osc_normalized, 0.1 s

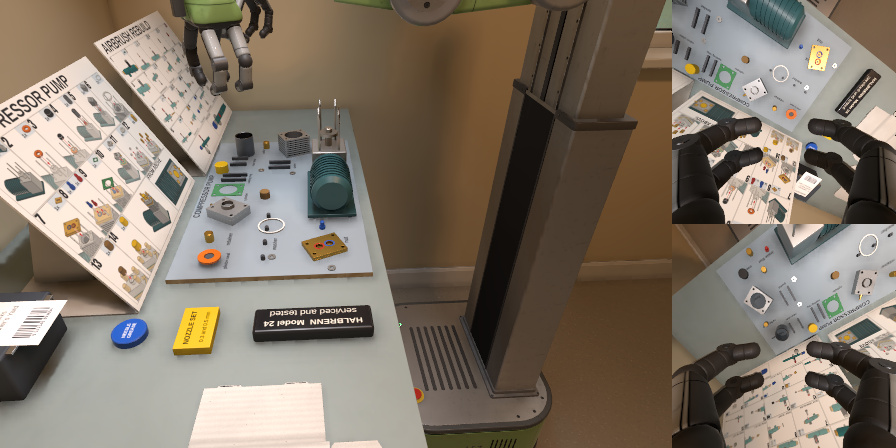R 526 -172 1087, 0 0 -100, 50 87 0, 45, tips 18 -31 131, 18 30 131, -18 30 131, -18 -30 131. L 526 178 1085, 0 0 -100, -50 87 0, 45, tips 18 31 131, 18 -30 131, -18 -30 131, -18 30 131. Base. Camera 390 846 1278, -4 -83 -55, -100 5 0

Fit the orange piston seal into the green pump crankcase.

[0.000, 0.000, 0.000, 0.000, 0.000, 0.000, 0.29, 0.000, 0.000, 0.000, 0.000, 0.000, 0.000, 0.000, 0.000, 0.000, 0.000, 0.000, 0.000, 0.009, 0.013, -0.037, 0.001, 0.000, 0.028, 0.35, 0.000, -0.018, 0.000, 0.000, 0.025, -0.002, 0.000, 0.025, -0.002, 0.000, -0.025, -0.002, 0.000, 0.000, 0.000]
